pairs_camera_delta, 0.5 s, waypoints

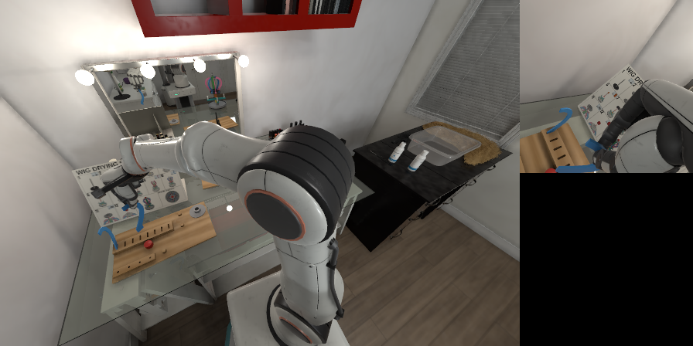R -455 107 611, -14 76 64, -89 -38 25, 0, tips 22 57 176, 24 77 177, 9 64 89, -15 61 79, -31 60 72. Base. Camera 801, 0 -72 -69

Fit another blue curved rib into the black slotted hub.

position x=+90 y=-36 z=-35 rotation rx=+0.4 ry=+18.7 rz=+16.0 thumb thumb_x=+3 thumb_y=+28 thumb_z=-12 index index_x=+4 index_y=-27 index_z=-13 middle middle_x=+0 middle_y=+0 middle_z=+0 ring ring_x=+0 ring_y=+1 ring_z=+0 little little_x=+1 little_y=-1 little_z=+1 | base forward=+0 left=+0 turn_left=+0.0
